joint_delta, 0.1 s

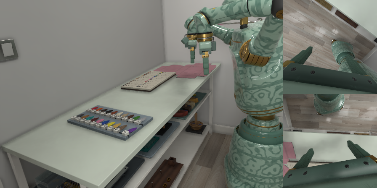R joints 133 27 -92 117 -98 107 -125, 406 -68 215, 0 0 -100, 0 100 0, 110. L joints 29 129 6 132 164 -98 66, 335 333 251, -4 0 -100, 1 -100 0, 110. Torso joints 191. Base. Camera 353 1311 490, 27 -90 -33, -96 -25 -10

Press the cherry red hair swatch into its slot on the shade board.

R500499500499500500500500 L500499499500500500500500 B510512510
